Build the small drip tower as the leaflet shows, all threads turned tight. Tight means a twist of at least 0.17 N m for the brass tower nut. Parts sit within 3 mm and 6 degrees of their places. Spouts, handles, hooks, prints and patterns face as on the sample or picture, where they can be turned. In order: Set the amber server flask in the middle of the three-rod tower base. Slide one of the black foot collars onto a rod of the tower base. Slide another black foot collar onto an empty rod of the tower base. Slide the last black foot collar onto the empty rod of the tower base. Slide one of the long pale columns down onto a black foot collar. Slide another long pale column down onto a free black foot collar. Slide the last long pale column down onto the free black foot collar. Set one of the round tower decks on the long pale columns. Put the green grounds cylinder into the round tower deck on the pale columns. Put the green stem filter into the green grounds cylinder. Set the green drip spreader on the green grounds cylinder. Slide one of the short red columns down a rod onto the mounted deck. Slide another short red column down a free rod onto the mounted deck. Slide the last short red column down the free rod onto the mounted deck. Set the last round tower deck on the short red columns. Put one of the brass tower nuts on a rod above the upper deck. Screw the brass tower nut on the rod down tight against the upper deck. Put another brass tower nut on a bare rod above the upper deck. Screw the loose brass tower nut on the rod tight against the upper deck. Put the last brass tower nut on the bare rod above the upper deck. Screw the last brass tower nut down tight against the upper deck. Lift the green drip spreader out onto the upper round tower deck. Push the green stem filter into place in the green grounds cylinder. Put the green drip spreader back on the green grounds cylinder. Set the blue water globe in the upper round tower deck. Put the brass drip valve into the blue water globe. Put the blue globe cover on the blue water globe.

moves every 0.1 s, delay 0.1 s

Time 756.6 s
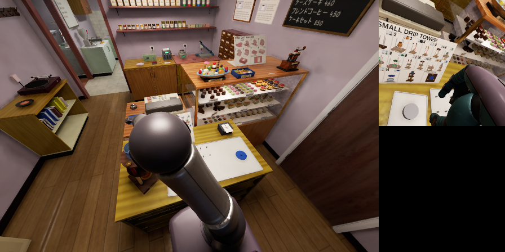C545 R461643375501600500527499596017t515524624i515569626m507543574r490541566l478539560e492543282

R565514521
R565516520
R565517520
R565518519
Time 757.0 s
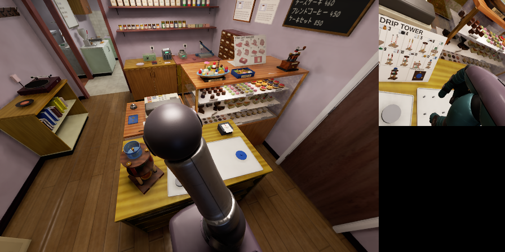C545 R485649384502600500527499596017t515524624i515569626m507543574r490541566l478539560e497542289

R565519519
R565520518
R565521517500500499500
R564521517
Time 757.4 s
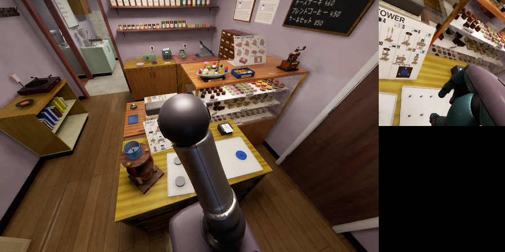C545 R507656390502600500527499596017t515524624i515569626m507543574r490541566l478539560e502543298

R564522516
R564523515
R564524514
R564524514
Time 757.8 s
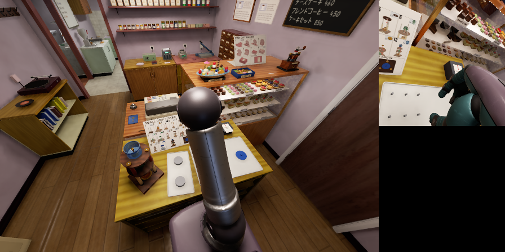C545 R525663395503600500527499596017t515524624i515569626m507543574r490541566l478539560e509545307

R564525513500499501500
R564526512
R564527511
R564528509
